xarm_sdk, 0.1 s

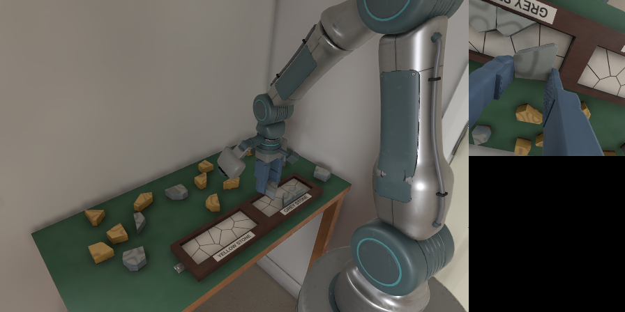R 379 -169 77, 1 0 -100, 23 97 1, 42. Base. Camera 98 477 643, 42 -72 -55, -84 -53 5
arm.set_servo_cartesian([378.8, -169.0, 77.2, 179.7, 0.3, 166.6])
arm.set_gripper_position(396)
base.move(0.0, 0.0, 0.0)

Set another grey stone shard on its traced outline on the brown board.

arm.set_servo_cartesian([362.7, -180.6, 69.0, 180.0, -0.1, 177.6])
arm.set_gripper_position(333)
base.move(0.0, 0.1, 0.0)
